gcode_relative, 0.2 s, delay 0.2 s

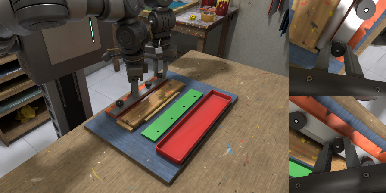R 403 60 62, 0 0 -100, -84 55 0, 23. L 382 207 61, 0 0 -100, -90 -44 0, 25. Camera 904 -339 507, -60 54 -59, 67 74 -2

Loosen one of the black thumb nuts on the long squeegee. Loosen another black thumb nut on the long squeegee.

T1 G91 G1 X0.1 Y-0.5 Z0.0 A0.0 B0.0 C24.7 S0.1
T2 G91 G1 X-0.4 Y-0.1 Z0.0 A0.0 B0.0 C24.4 S0.0
